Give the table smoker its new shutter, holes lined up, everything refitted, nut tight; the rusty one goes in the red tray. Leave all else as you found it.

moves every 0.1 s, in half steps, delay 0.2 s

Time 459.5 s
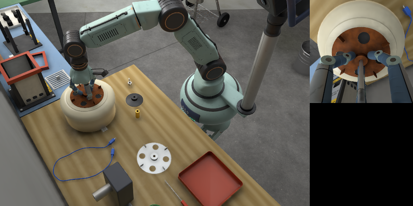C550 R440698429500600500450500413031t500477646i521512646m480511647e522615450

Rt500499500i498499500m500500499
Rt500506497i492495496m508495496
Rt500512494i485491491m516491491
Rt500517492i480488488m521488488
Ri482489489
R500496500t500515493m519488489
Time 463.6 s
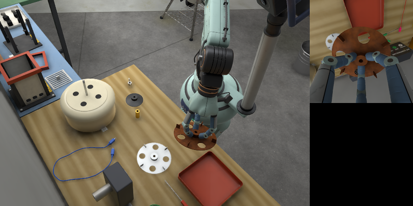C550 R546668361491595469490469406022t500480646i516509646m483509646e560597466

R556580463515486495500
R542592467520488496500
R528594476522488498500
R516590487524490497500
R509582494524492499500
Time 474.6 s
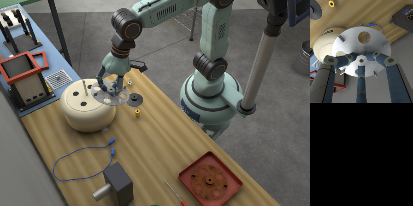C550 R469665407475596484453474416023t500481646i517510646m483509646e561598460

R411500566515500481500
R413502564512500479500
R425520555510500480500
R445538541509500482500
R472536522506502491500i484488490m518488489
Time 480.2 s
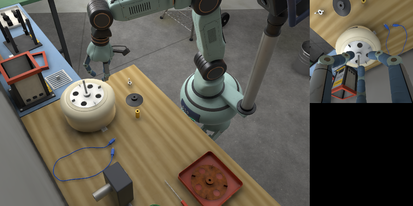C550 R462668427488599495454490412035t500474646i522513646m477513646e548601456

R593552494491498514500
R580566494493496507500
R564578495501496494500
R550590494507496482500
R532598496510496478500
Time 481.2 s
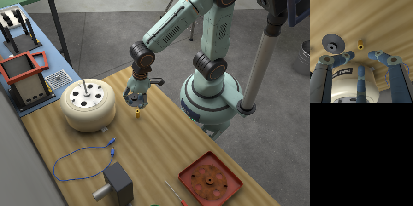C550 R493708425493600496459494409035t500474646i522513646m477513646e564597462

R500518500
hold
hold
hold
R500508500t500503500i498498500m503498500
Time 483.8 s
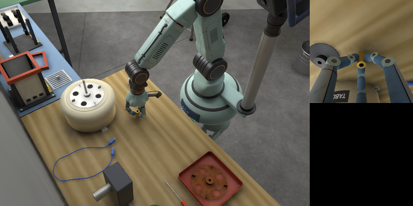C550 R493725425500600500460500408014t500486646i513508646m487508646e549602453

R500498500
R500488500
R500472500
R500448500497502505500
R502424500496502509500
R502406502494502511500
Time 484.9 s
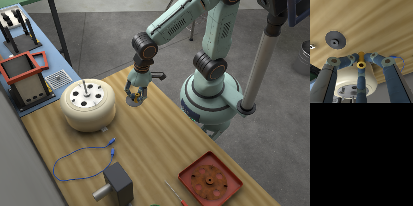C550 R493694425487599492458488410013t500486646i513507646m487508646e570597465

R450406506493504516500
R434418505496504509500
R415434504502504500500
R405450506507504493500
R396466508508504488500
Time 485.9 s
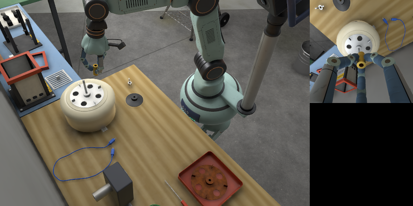C550 R452661428489599496452491413013t500486646i513507646m487508646e546602455

R464540503504502489500
R488530500i489492493m511491493
R502514500
R502504500
hold
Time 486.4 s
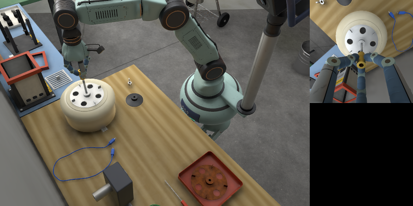C550 R440669429500600500450500414013t500486646i513507646m487507646e523614451

R500500500
hold
R500504500
R500508500
R500510500
R500510500
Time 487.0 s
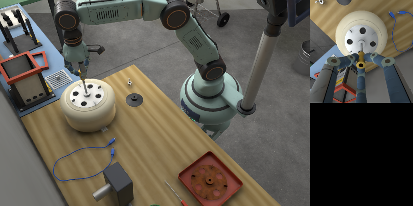C550 R440670429500600500450500414013t500486646i512507646m487507646e524614451

R500510500
R500508500
R500508500
R500508500
R500506500
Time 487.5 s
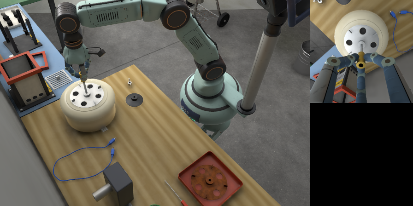C550 R440673429500600500450500414013t500486646i512507646m487507646e524614451

hold
hold
Rt500511495i490491494m512493493
R500500500
R500508500
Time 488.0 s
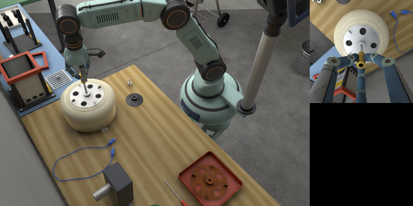C550 R440674429500600500450500414013t500486646i512507646m487507646e524614451

R500520500
R500536500
R500546500
R502550500
R502546500
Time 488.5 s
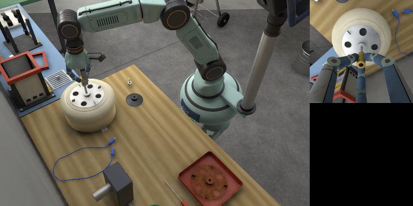C550 R440680429500600500450500414013t500485646i513506646m487507646e524614451

R500534500
R500522500
R500516500i489493494m510492494
R500512500
R500506500
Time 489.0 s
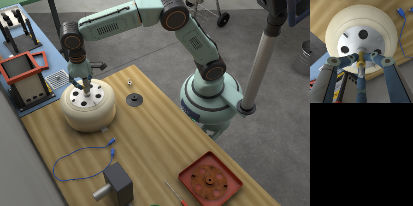C550 R440689429500600500450500414013t500486646i513506646m487508646e523614450

hold
hold
Rt500506497i494496497m505496497
R500500500t500501500i499500500m501500500
R500498500t500498500i502501500m498501500
R500496500t500496500i504502500m497502500
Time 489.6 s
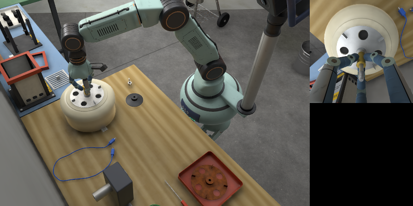C550 R440690429500600500450500414014t500485646i513507646m487508646e523614450

R500486500t500489500i509505500m491505500
R500472500t500484500i513507500m487507500
R500448500t500488500i510506500m490506500
R502428500t500494500
R509418504
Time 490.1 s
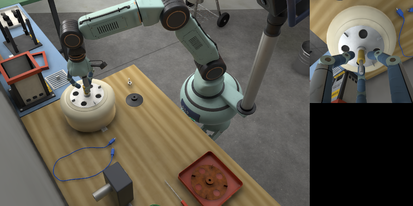C550 R440686429500600500450500414038t500472647i523513646m477513646e523614451

R523420512498500500500
R556446524498500509500
R587478536495500515500
R604498543494500520500
R602510541494502520500
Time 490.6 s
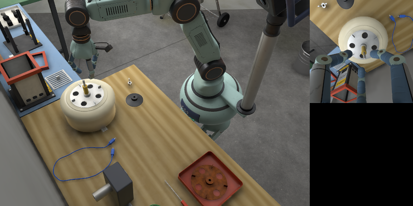C550 R448668433495600499450496414046t500469647i527515646m473516646e532608453

R598524540496502519500
R593538539497502517500
R587554536498502511500
R576570532500500502500
R560584525504500489500
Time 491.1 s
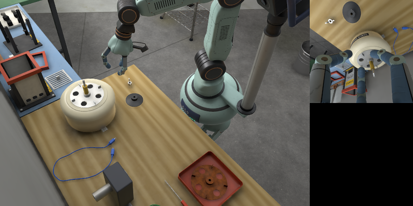C550 R475674443477597494451482415046t500469647i527515646m473516646e570597461

R544594518506500478500
R527600511506502478500
R518606507504502481500
R509600502505500485500
R502588502504500487500
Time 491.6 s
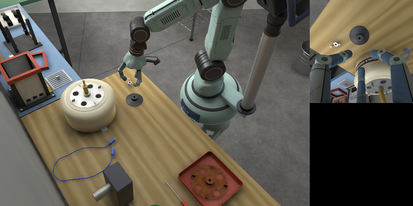C550 R487699449488599497448491415046t500469647i527515646m473516646e573597462

R500564500502500487500
R500536500502500489500
R500516500
hold
hold
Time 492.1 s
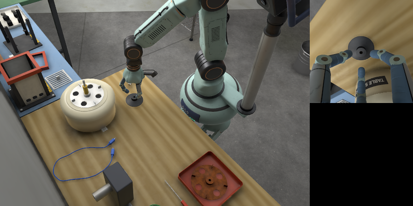C550 R488716449500600500448500415046t500469647i527515646m473516646e556599459

R500500500
R500502500t500504500i497499501m503498501
R500510500t500504499i496498499m503498499
R500518500t500503500i497499500m502498500
R500530500t500504499i495497499m504497499
R500540500t500499500i501500500m499501500
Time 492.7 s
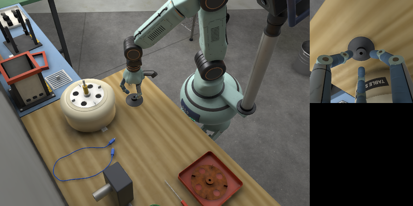C550 R489718449500600500448500415042t500471647i525515647m475515646e554599458

R500536500t500499500i501500500m500500501
R500524500t500499501
hold
R500502500
hold
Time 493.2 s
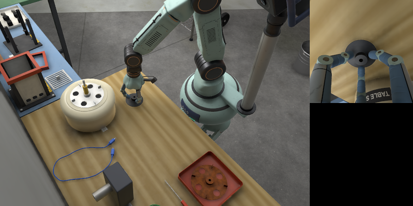C550 R488726449500600500448500415039t500472646i524514646m476514647e548601457

hold
Rt500506500i497498501m505497500
R500502502
Rt500506500i496498501m505497500
Rt500506500i495497500m505497500
Rt500506500i494497500m505497500
Rt500501499i494497499m501500499
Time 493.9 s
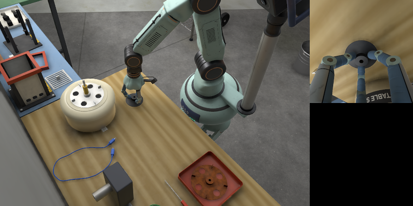C550 R489726449500600500448500415030t500478647i521512647m480511647e548601457

Rt500504498i495497498m505497498
Rt500509495i490494494m511493494
Rt500512495i488493493m514492493
hold
hold
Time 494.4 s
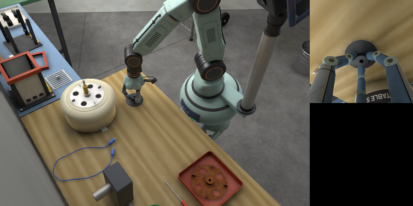C550 R489726449500600500448500415024t500481647i518510647m482510647e548601457

Rt500510496m512492494
R500492500
R500482500
R500462500
R498438500
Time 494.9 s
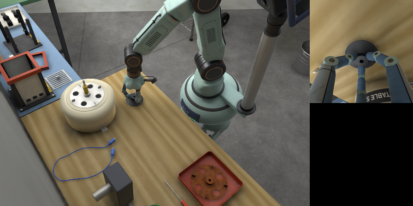C550 R489725449500600500448500415023t500481647i517511646m483510647e549601457

R500414500500500502500t500511495i488492494m514491493
R500402500499500506500t500513495i486491493m515490492
R498394498498500509500t500514494i484490492m517489491
R495392497496500511500
R487392494497498515500
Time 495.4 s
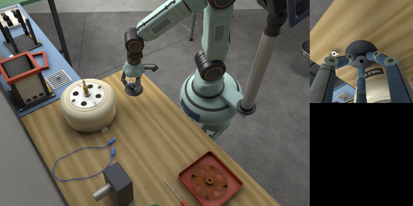C550 R488705449496600499448497415023t500481647i517510646m483510647e562598460

R476400491495498517500
R462404485494500522500
R449412479493500528500
R435424472494498522500
R420438465499498504500
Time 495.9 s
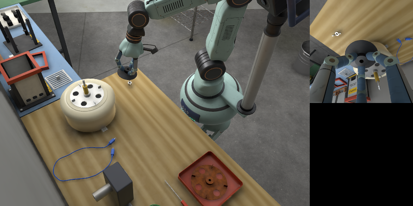C550 R482677447480598495450485415023t500481647i517510647m483510647e577597462

R407456461502500489500
R400472459503500483500
R400484459504498481500i485489491m516488490
R398494459506498480500
R407512463506500478500
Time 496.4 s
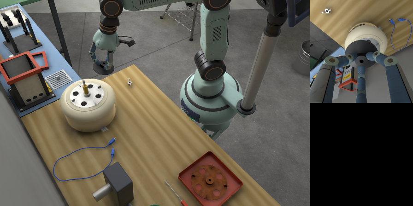C550 R459663437483598495450487414023t500481647i517510647m483510647e558598459

R425534470506500478500
R453542481505500485500
R482534491
R498520498
R502510502
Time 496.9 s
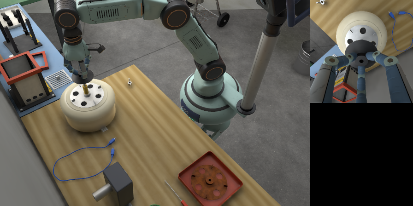C550 R440669429500600501449501414023t500481647i517510646m483510646e524613451

Rt500514493m515488491
hold
R500498500
R500500500
R498506500
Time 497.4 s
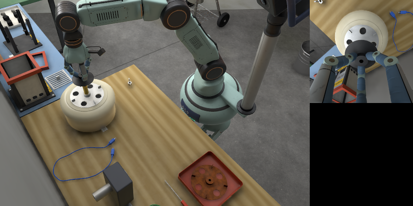C550 R440671429500600500449500414023t500481647i517510646m483510646e524613451

R498510500
R500510500
R502510500
R500510500
R500510500
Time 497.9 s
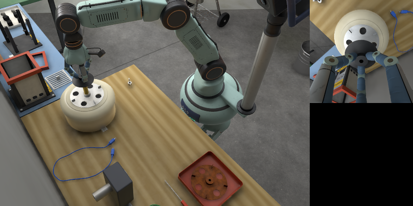C550 R440673429500600500449500414023t500481647i517510646m483510646e524613451

R500510500
R500510500
R500510500
R500510500
R500510500
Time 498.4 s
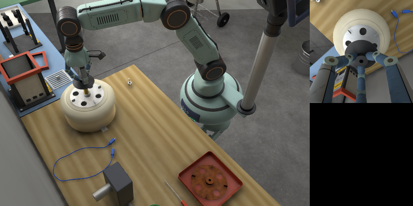C550 R440676429500600500449500414023t500481647i517510646m483510646e524613451

R500510500
R502510500
R502510500
R500510500
R500510500
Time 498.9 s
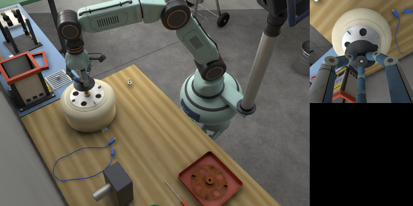C550 R440679429500600500449500414023t500481647i517510646m483510646e524613451

R500510500
R500510500
R500510500
R500500500
Ri486489492m514488491
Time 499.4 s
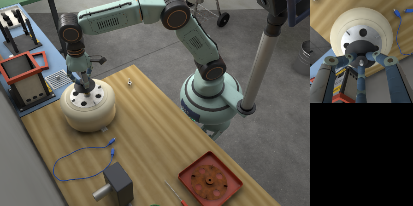C550 R440681429500600500449500414023t500481647i517510646m483509646e524613451

hold
hold
hold
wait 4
R500498500t500512495i489491494m512490494
Rt500505498i496497498m505496498
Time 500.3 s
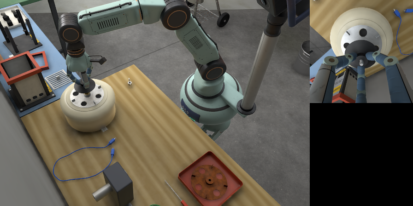C550 R440681429500600500449500414023t500481647i517509646m483509646e524613451

R500498500t500499500i501500500m499500500
R500496500t500497500i503501500m498501500
R500486500t500495500i504502500m496502500
R500470502t500492499i507504499m493504499
R505448507500498498500t500494500i504503500m495504500
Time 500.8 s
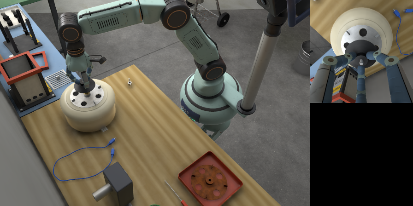C550 R440681429500600500449500414028t500478647i520511647m481510647e524613451

R516432517498496500500t500497500m497502500
R539450543498494509500m499501500
R563476569497494517500
R575492581496494521500
R575498581498494521500
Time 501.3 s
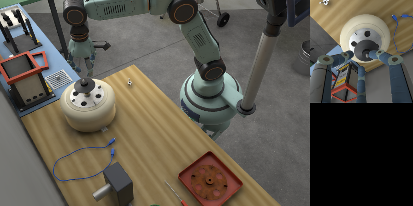C550 R446668436496600499453497412040t500472647i524514646m476514646e530609454

R573508583502492520500
R573516579503492518500
R572530577504494511500
R568544574507494503500
R556560564507492495500
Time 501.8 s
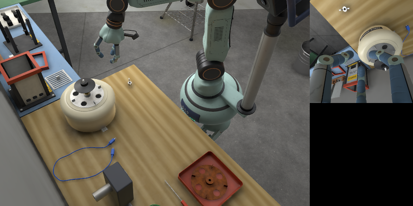C550 R465670458477597497460487409040t500472647i524514646m476514646e563598459

R548576556506492487500
R537588544505492483500
R527598531505492483500
R516604519503492483500
R511606512501492485500
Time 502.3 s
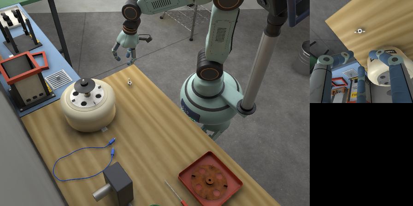C550 R479690473485599499466494406040t500472647i524514646m476514646e569597458

R505600505502494487500
R500588502502496489500
R500562500500496492500
R500538498498498492500
R500518498
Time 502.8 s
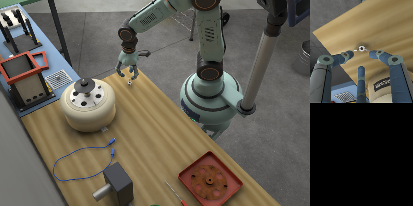C550 R481716476497600500471499404040t500472647i524514646m476514646e551600460

R500504500500500498500
hold
hold
R500508500t500505500i496498500m504498500
R500520500t500504499i496498499m504498499
R502532500500502500500t500504500i497498500m503498500
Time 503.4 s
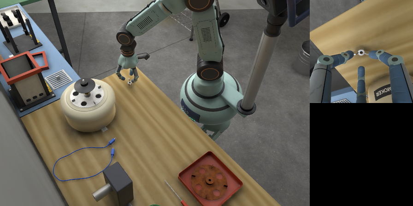C550 R481719475500600499472500404040t500472647i524514646m476514646e546601461

R504540501t500504499i495497499m504498499
R502536502500502500500t500508497i490494496m510495496
R500522500t500503499i497499499m503498499
R500512500t500497501i503502501m498501501
Rt500495502m495503503
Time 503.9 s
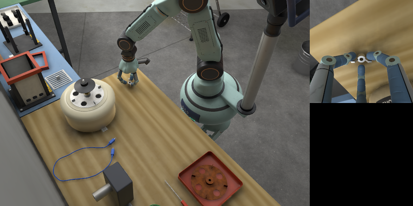C550 R481727476500600499471500404025t500479646i517510645m482511645e540603462

hold
hold
Rt500504500i497498500m503498500
hold
Rt500505500m504498500
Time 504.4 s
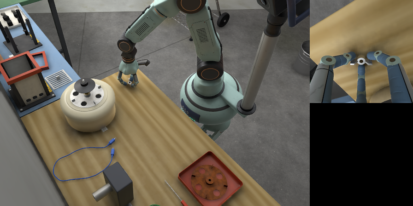C550 R481729476500600499471500404030t500477646i520512646m481511646e539604462

Rt500504500i497498500m504498500
Rt500504500i497498500m504498500
Rt500504500i497498500m504498500
R500502500t500502500i496498500m500499500
Rt500499500m499500500
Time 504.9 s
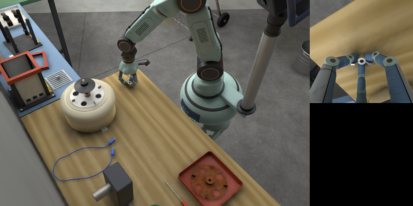C550 R481729476500600499471500404019t500484647i516509646m485509647e539603462

Ri496498500
Ri495498500
Ri495498500
Rt500501500i499500500m501500500
Rt500505498i494497496m507497497
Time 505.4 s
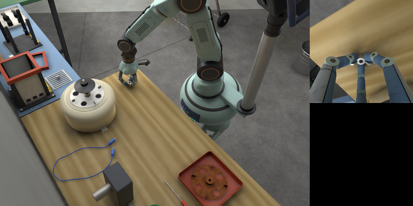C550 R481729475500600499471499404017t500483647i513507647m484509647e539603462

Rt500510496i489494493m513494494
Rt500512494i485491490m516491491
Ri486492492
hold
hold
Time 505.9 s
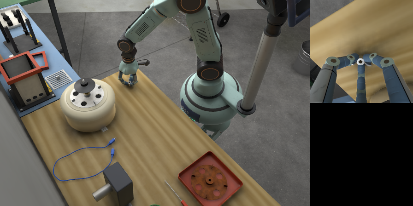C550 R481729476500600499471500404013t500485646i510506646m486508646e539604462

R500494500i487491492
R500482500
R500462500
R500440500502502500500
R498418500500504502500
